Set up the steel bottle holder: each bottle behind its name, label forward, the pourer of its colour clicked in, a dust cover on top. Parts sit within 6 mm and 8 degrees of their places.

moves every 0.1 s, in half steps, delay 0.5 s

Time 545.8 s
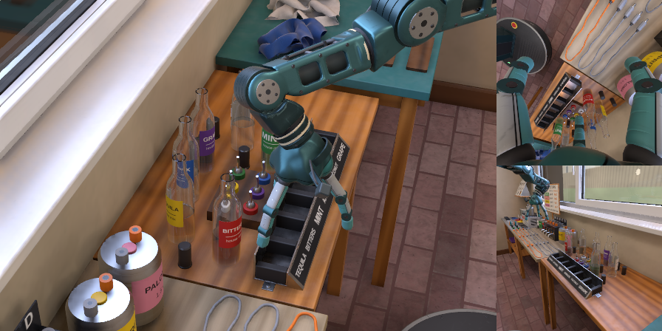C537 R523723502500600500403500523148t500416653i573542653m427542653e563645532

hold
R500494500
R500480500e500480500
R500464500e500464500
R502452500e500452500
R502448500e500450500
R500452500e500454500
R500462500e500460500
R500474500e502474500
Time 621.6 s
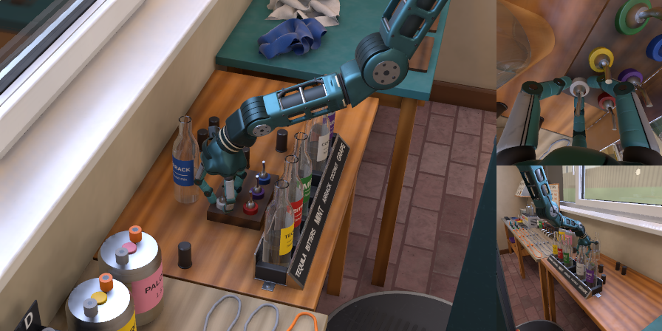C537 R493787589500600500596500474029t500478653i520511653m480512653e568699588

R500494500i467481476
R500474500
R500450500
R502424500500502500500
R508408500500506500500
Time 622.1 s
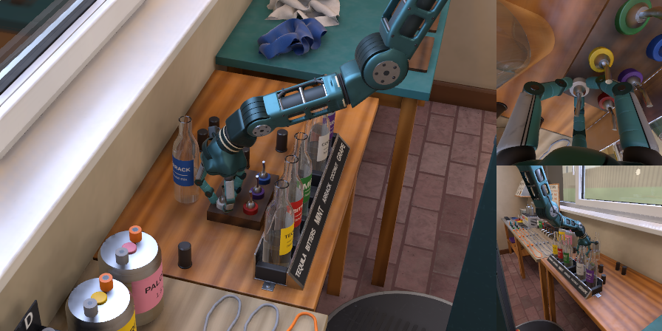C537 R493787589500600500596500474025t500480651i518510652m481511652e568699588

R525408500500514500500
R543416503500524500500
R554428506500534498500
R557440510500538498500
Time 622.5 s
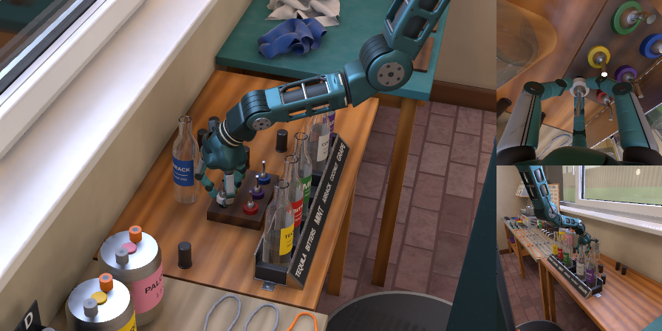C537 R493777589500600500596500473025t500480651i518510652m481511652e574701588

R557446519500538498500
R555450528500538498500
R554452539500538498500
R554452549500538498500
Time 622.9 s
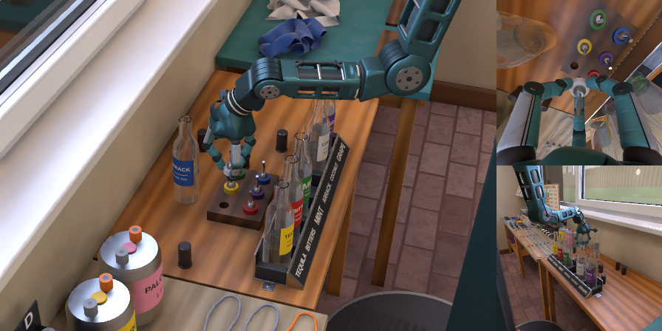C537 R501758590499600500590500457025t500480651i518510652m481511652e584703588

R552454555500538498500
R554456555500538498500
R554460555500538498500
R555464553500538498500
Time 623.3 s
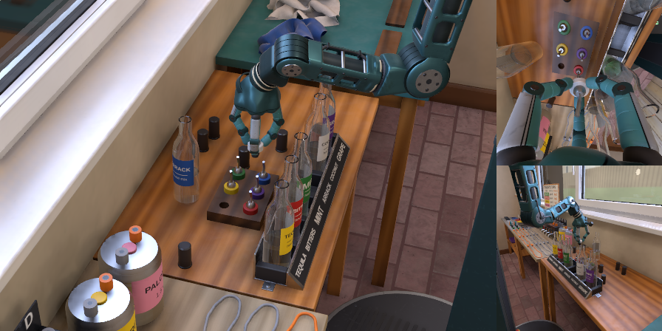C537 R512748594499600500577501436025t500480651i518510652m481511652e592704589

R555468553500538498500
R555472553500538498500
R554480555502538499500
R552490555502536499500
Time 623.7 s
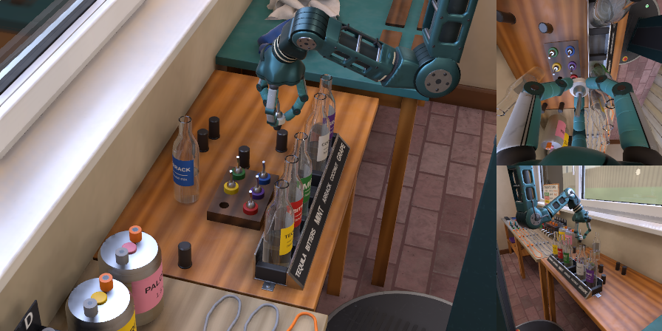C537 R526737607499600499553500415025t500480651i518510652m481511652e597704590

R544498544500528498500
R531502531500520498500
R516502517502512499500
R505502505
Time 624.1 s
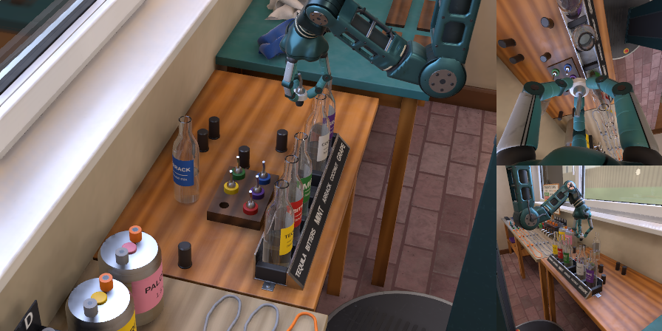C537 R538731618499600499527500404025t500480651i518510652m481511652e600704589

hold
hold
hold
hold
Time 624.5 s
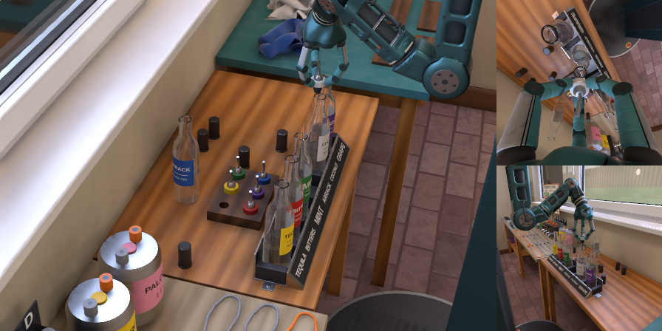C537 R545731626500600500511500401025t500480651i518510652m481511652e602704589

hold
R502512499
R505522497
R505526497
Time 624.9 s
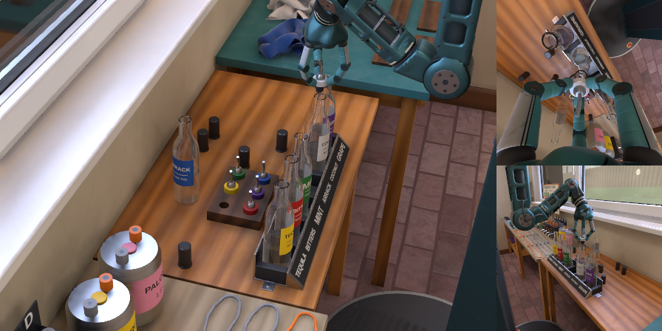C537 R545731626500600500511500401025t500480651i518510652m481511652e602704588

R500526500
R500524500
R500520500
R500512500i467482477
R500504500
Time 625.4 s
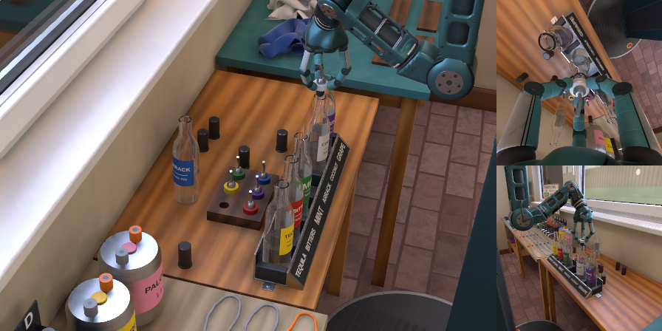C537 R546735625500600500511500401025t500480651i518510652m481511652e604704588

hold
hold
R500508500
R500516500
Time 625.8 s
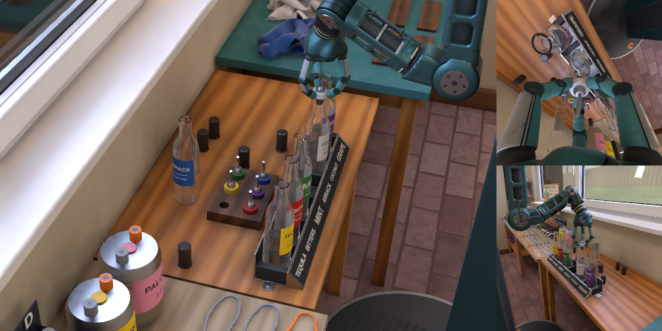C537 R546739625500600500511500401025t500480651i518510652m481511652e606704587

R500522500
R500526500
R500526500
R500524500
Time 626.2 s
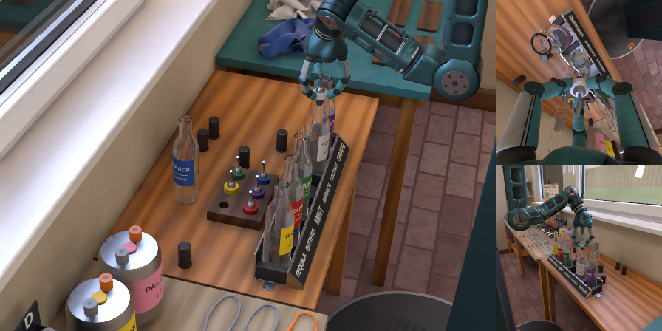C537 R546739625500600500511500401025t500480651i518510652m481511651e606704587

R498512500
R498498500
R500488500
R500482500
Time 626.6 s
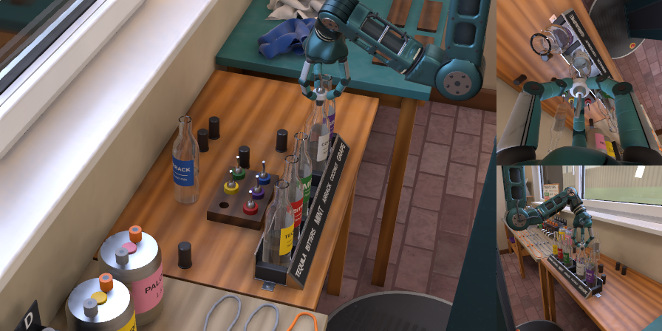C537 R546740625499600501511501401025t500480651i518510651m481511651e607704587

R500482500
hold
hold
Ri467481476m532482477
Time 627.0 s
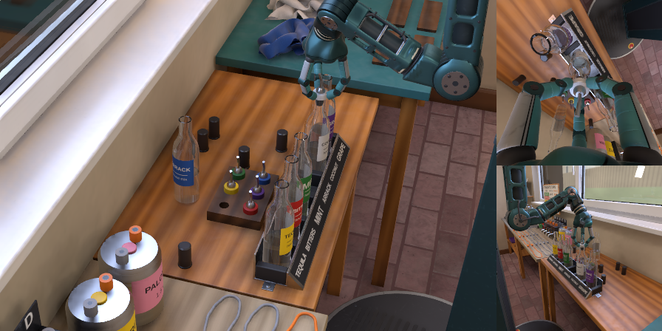C537 R546739625500600500511500401025t500480651i518510652m481511651e606704587

hold
hold
hold
R502508500
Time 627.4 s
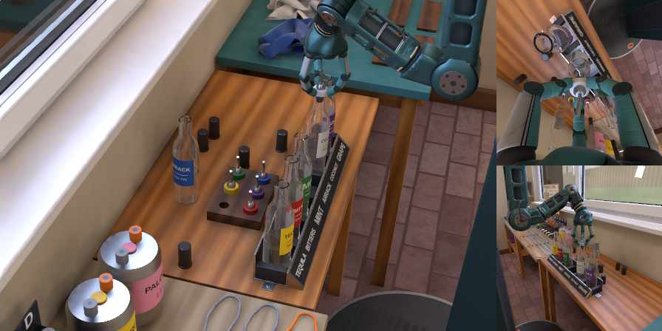C537 R546737625500600500511500401025t500480651i518510652m481511651e605704587

R502518500
R500514500
hold
hold
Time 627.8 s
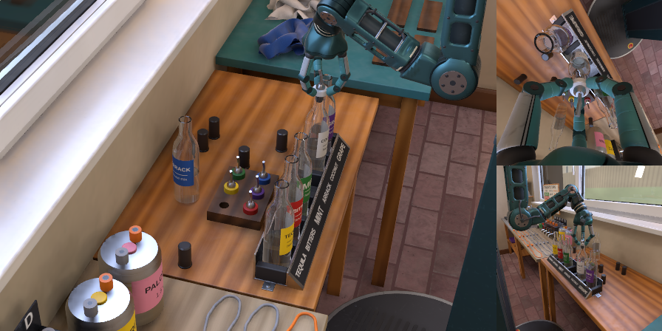C537 R546737625500600500511500401025t500480651i518510652m481511651e605704587

Rt500519490i474485483m525485484
R500500500t500507497i490494496m509495496
Rt500499500i500500501m500500501
Rt500499500i501501500m499500500
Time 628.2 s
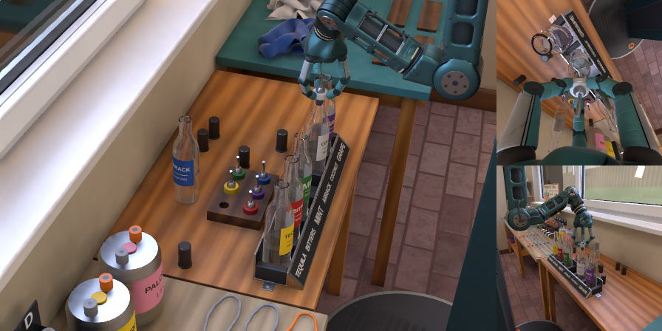C537 R546739626500600500511500401025t500480651i518510652m481511651e606704587

Rt500499500i501501500m499501500
Rt500499499i502501499m499501499
Rt500494500i506503500m495503500
Rt500487500i510506500m490506500
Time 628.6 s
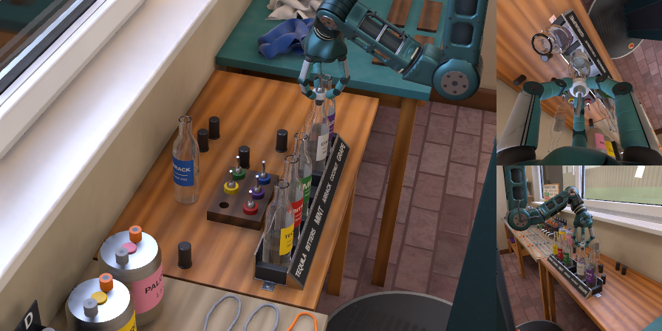C537 R546739626500600500511500401027t500479651i519511652m480511652e606704587

Rt500488501m492505500
Rt500494501m495503500
R500496500t500502501i498499500m502499501
R500476500
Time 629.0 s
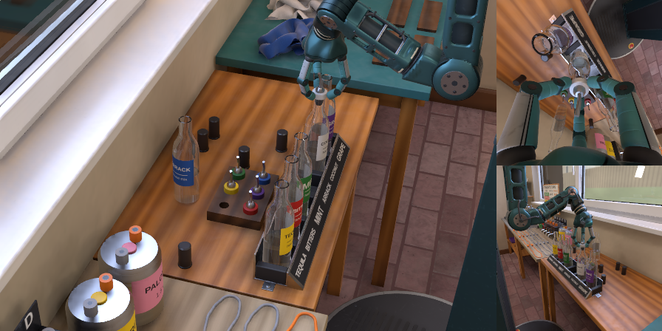C537 R546739626500600500511500401036t500474651i523513652m477513652e606704587

R500452500t500505500
R498430500t500504499i496498499m504498499
R496418499498498500500t500509497i490494496m510494496
R487430495498490500500t500501500i500500501m501500500
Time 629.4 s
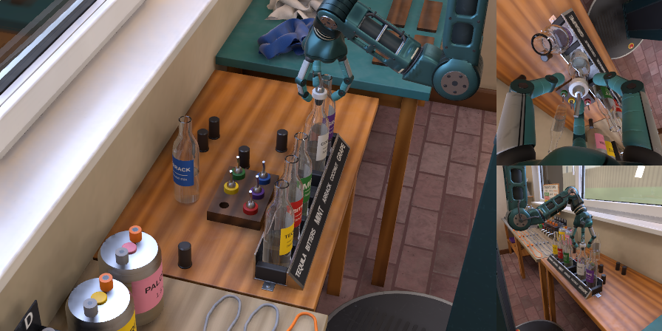C537 R546738626500600500511500401050t500467652i529516652m471517652e606704587

R474452489500482498500t500498501i502501501
R459468481500474498500i505503502
R447478474500468500500
R433488464498466500500
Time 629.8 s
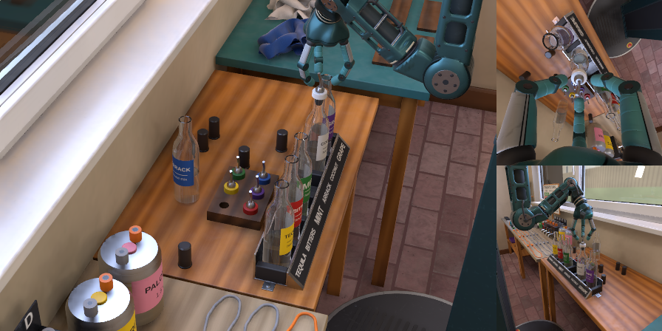C537 R545723625499600500512500401034t500474651i521512650m478513651e599704590

R425492454498468500500
R421490447500472502500
R420486440500476502500
R421484437500482500500
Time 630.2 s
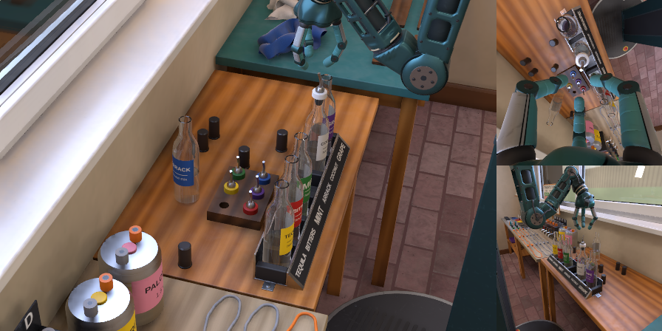C537 R537717622500600500530500404042t500470652i525515652m475515652e589704592

R422482435500486500500
R422480433498486501500
R424480433498484501500
R426478434500482502500
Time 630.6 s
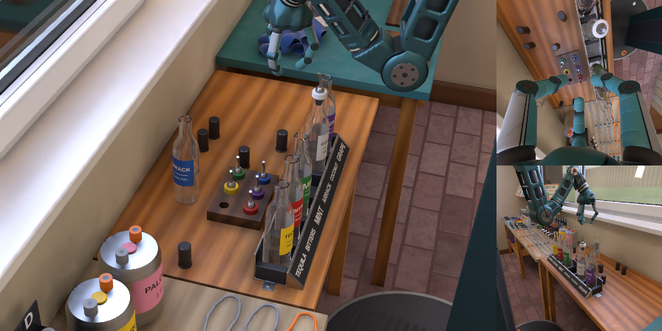C537 R520714610500600500550500413042t500470652i526515652m475515652e577702591

R427478432500480502500
R427478432498478501500
R427476432498478501500
R427476432500478502500
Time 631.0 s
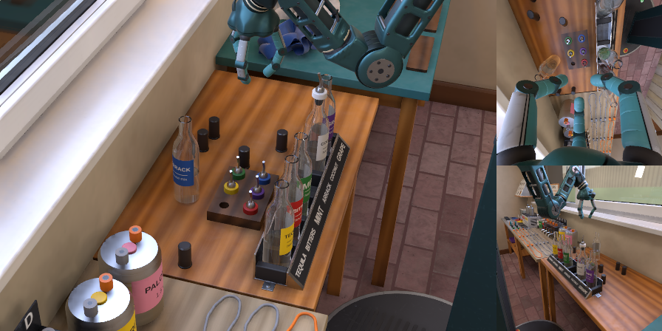C537 R501710594501600500561500421043t500470652i526515652m475515653e562696586

R427476432500478502500
R429476432500480502500
R432476435500482502500
R443480446500486502500
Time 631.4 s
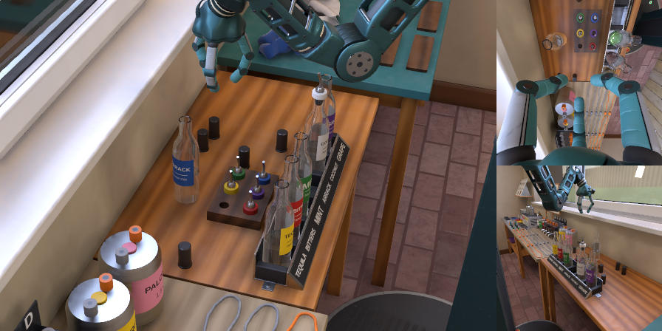C537 R484705578501600500573500432043t500470652i526515652m475515653e549688579

R460486463500490502500
R480492481498494501500
R495496497
R499500504500500502500
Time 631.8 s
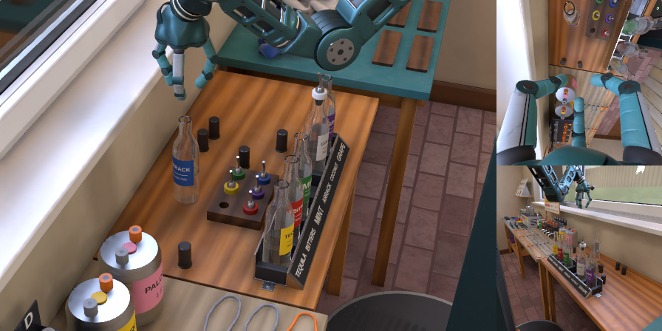C537 R469699564501600500582500443043t500470652i526515652m475515653e538677571

R500500502
R500500500
R500506500
R500516500e500516500
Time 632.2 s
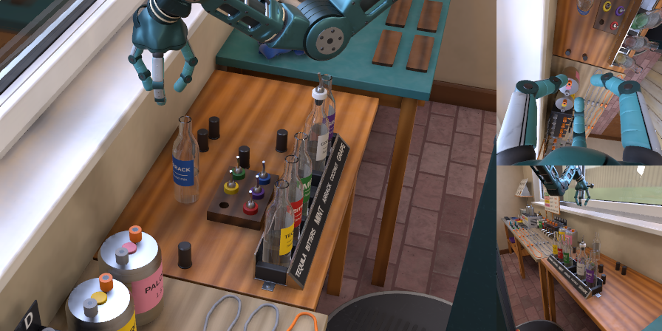C537 R465698560500600500584500446043t500470652i526515652m475515653e535672569

R500526500e498528500
R501536502e498538500
R500544502e502542500
R500554500e504546501
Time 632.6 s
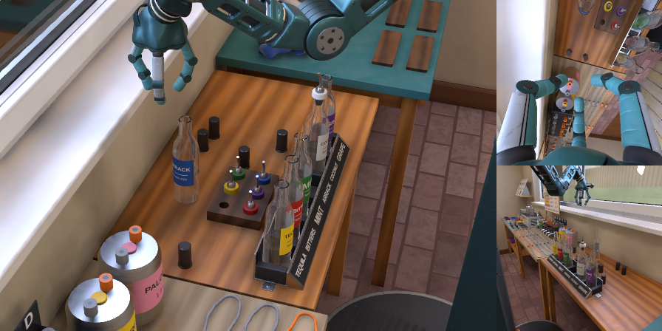C537 R465699560500600500584500446043t500470652i526515652m475515653e535672569

R500548500e502544500
R502544500e500542500
R500538500e500540500
R500538500e500540500
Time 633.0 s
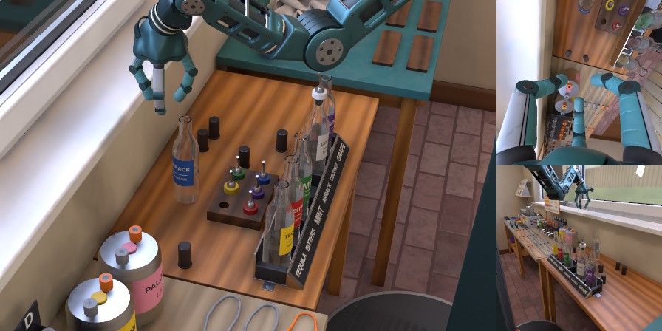C537 R465707560500600500584500446043t500470652i526515652m475515653e535680569

R500540500e500540500
R500538500e500540500
R500540500e500540500
R500538500e500540500
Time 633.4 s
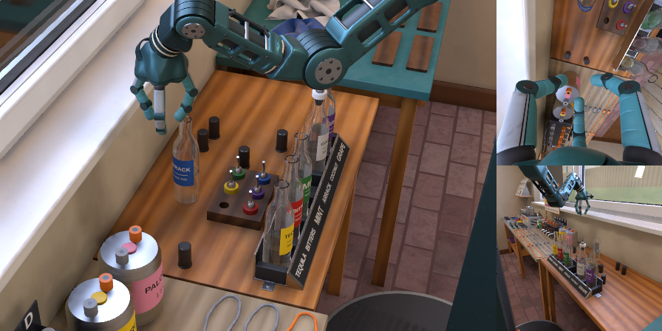C537 R465717560500600500584500446043t500470652i526515652m475515653e535690569

R502540500e500540500
R500540500e500540500
R500540500e500540500
R500538500e498540500
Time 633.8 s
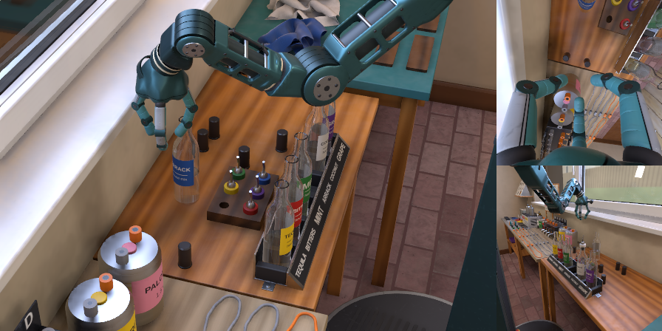C537 R465725560500600500584500446043t500470652i526515652m475515653e535699569

R500540500e500542500
R500542500e500542500
R500542500e500542500
R500538500e500540500
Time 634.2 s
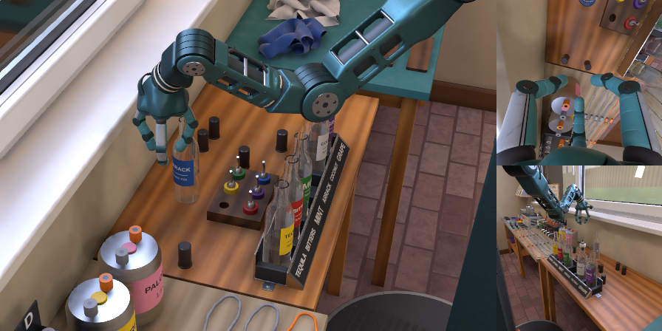C537 R465735560500600500584500446043t500470652i526515652m475515653e535707569

R500530500e498536500
R500520500e496528499
R502510500
hold
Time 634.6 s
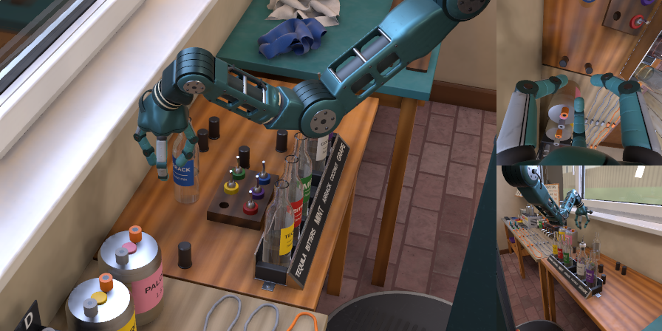C537 R465744560500600500584500446043t500470652i526515652m475515653e535717569

hold
hold
hold
R487526495500492500500
